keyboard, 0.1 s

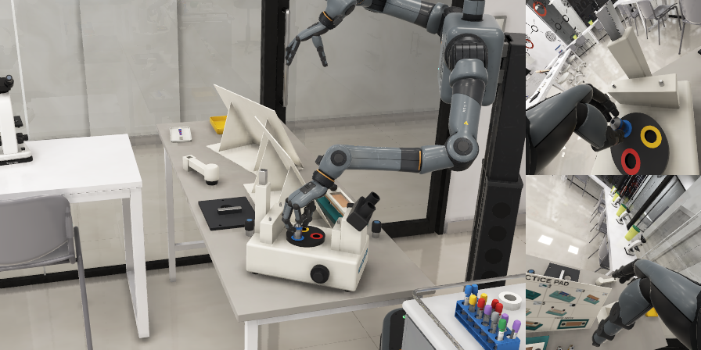R 154 566 2287, 0 100 0, -98 0 19, 96, tips 17 -13 122, 29 106 123, 6 107 125, -18 107 121. L 116 905 1776, 0 100 2, 90 -1 43, 26, tips 18 -26 123, 25 -69 124, 6 -69 125, -13 -42 57. Base. Camera 1059, 1 39 92, 100 -2 0

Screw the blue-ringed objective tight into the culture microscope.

L> a1 q12 z2 ring 0 1 3
